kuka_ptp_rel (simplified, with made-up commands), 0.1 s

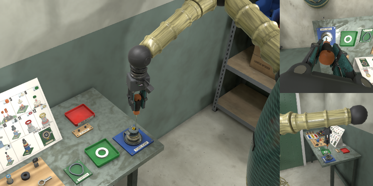R joints 105 60 64 122 88 76 -63, 618 -279 240, 2 -2 -100, 84 55 0, 30. Torso joints 808. Camera 410 780 1201, 14 -75 -64, -98 -22 4

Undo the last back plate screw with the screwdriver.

PTP_REL {A1 0.39, A2 -0.09, A3 -0.45, A4 0.06, A5 0.02, A6 -0.29, A7 -10.82}
GRIP(21.5)
